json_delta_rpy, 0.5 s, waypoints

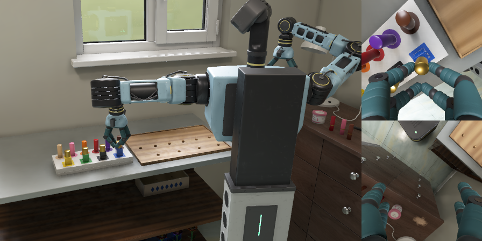R 422 -240 1121, 0 0 -100, 57 82 0, 112, tips 19 -66 131, 19 66 131, -19 66 131, -19 -66 131. L 272 482 873, -1 0 -100, -32 -95 0, 16, tips 19 16 130, 19 -16 130, -19 -6 127, -19 5 127. Base. Camera -1201 407 1552, 92 -12 -36, -11 -99 3

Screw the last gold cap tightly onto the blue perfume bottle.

{"right": {"position": {"x": 0.0, "y": 0.1, "z": 0.1}, "ring": {"ring_x": 0.0, "ring_y": 0.1, "ring_z": 0.0}}, "left": {"position": {"x": 19.9, "y": 13.9, "z": -2.0}, "rotation": {"roll": -0.9, "pitch": -0.6, "yaw": -77.5}, "grip": 0.01, "thumb": {"thumb_x": 0.0, "thumb_y": -13.7, "thumb_z": -5.1}, "index": {"index_x": 0.0, "index_y": 22.7, "index_z": -10.0}, "middle": {"middle_x": 0.0, "middle_y": 10.0, "middle_z": -5.0}, "ring": {"ring_x": 0.0, "ring_y": -9.3, "ring_z": -4.4}}, "base": {"forward": -0.1, "left": 0.1, "turn_left": 0.0}}
